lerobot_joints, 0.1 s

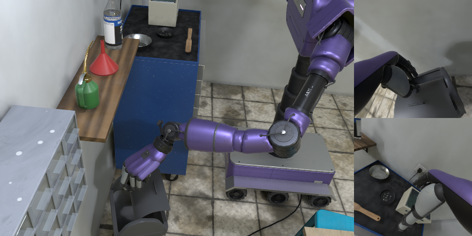R joints 106 36 -70 106 71 -100 65, 760 -195 1225, 0 0 -100, 100 0 0, 168, tips 26 -19 216, 37 182 218, 7 183 219, -22 184 213, -49 181 180. L joints 38 50 -49 79 22 -57 68, 849 666 563, 4 2 -100, -83 -55 -5, 35, tips 26 -51 218, 41 -113 220, 12 -113 219, -17 -70 115, -37 -68 104. Torso joints 409. Camera 663 1756 1858, 2 -78 -63, -100 -7 6
{"right_j1.pos": 105.7, "right_j2.pos": 35.9, "right_j3.pos": -69.9, "right_j4.pos": 106.2, "right_j5.pos": 71.1, "right_j6.pos": -99.7, "right_j7.pos": 64.9, "right_grip.pos": 100, "right_thumb_x.pos": 26.3, "right_thumb_y.pos": -18.5, "right_thumb_z.pos": 216.2, "right_index_x.pos": 36.8, "right_index_y.pos": 182.3, "right_index_z.pos": 218.3, "right_middle_x.pos": 7.0, "right_middle_y.pos": 183.1, "right_middle_z.pos": 219.3, "right_ring_x.pos": -21.9, "right_ring_y.pos": 183.8, "right_ring_z.pos": 212.8, "right_little_x.pos": -49.0, "right_little_y.pos": 180.7, "right_little_z.pos": 180.0, "left_j1.pos": 38.5, "left_j2.pos": 49.8, "left_j3.pos": -49.0, "left_j4.pos": 78.6, "left_j5.pos": 21.5, "left_j6.pos": -56.8, "left_j7.pos": 68.4, "left_grip.pos": 21, "left_thumb_x.pos": 26.1, "left_thumb_y.pos": -51.2, "left_thumb_z.pos": 217.7, "left_index_x.pos": 41.5, "left_index_y.pos": -112.8, "left_index_z.pos": 219.9, "left_middle_x.pos": 11.5, "left_middle_y.pos": -113.0, "left_middle_z.pos": 219.3, "left_ring_x.pos": -17.2, "left_ring_y.pos": -70.1, "left_ring_z.pos": 114.9, "left_little_x.pos": -37.4, "left_little_y.pos": -68.5, "left_little_z.pos": 103.6, "t1.pos": 409.4}

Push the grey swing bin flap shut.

{"right_j1.pos": 105.9, "right_j2.pos": 36.0, "right_j3.pos": -69.8, "right_j4.pos": 106.3, "right_j5.pos": 71.1, "right_j6.pos": -99.7, "right_j7.pos": 65.0, "right_grip.pos": 100, "right_thumb_x.pos": 26.1, "right_thumb_y.pos": -18.5, "right_thumb_z.pos": 216.2, "right_index_x.pos": 36.9, "right_index_y.pos": 182.3, "right_index_z.pos": 218.3, "right_middle_x.pos": 6.9, "right_middle_y.pos": 183.1, "right_middle_z.pos": 219.3, "right_ring_x.pos": -22.0, "right_ring_y.pos": 183.8, "right_ring_z.pos": 212.8, "right_little_x.pos": -49.1, "right_little_y.pos": 180.7, "right_little_z.pos": 180.0, "left_j1.pos": 37.5, "left_j2.pos": 50.8, "left_j3.pos": -50.4, "left_j4.pos": 79.9, "left_j5.pos": 23.7, "left_j6.pos": -57.1, "left_j7.pos": 68.5, "left_grip.pos": 21, "left_thumb_x.pos": 26.2, "left_thumb_y.pos": -51.2, "left_thumb_z.pos": 217.7, "left_index_x.pos": 41.5, "left_index_y.pos": -112.7, "left_index_z.pos": 219.9, "left_middle_x.pos": 11.5, "left_middle_y.pos": -112.9, "left_middle_z.pos": 219.2, "left_ring_x.pos": -17.3, "left_ring_y.pos": -70.1, "left_ring_z.pos": 115.1, "left_little_x.pos": -37.3, "left_little_y.pos": -68.4, "left_little_z.pos": 104.5, "t1.pos": 407.5}
